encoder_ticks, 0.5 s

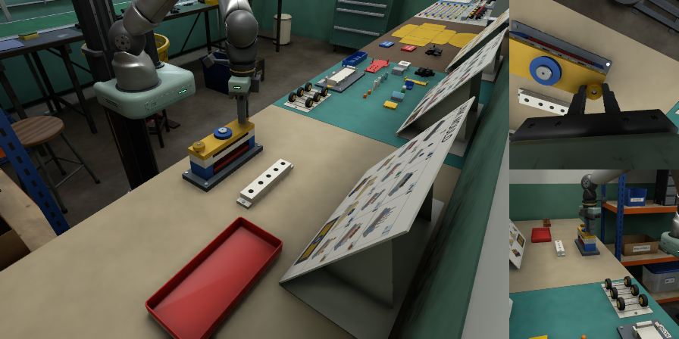R joints -39 46 -62 99 46 64 116, 566 -23 114, 0 0 -100, -45 89 0, 27. Torso joints 474. Camera 1042 -588 516, -48 62 -63, 79 61 0
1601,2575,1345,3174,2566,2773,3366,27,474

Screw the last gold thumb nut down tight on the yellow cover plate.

1621,2548,1387,3177,2529,2747,3202,43,473
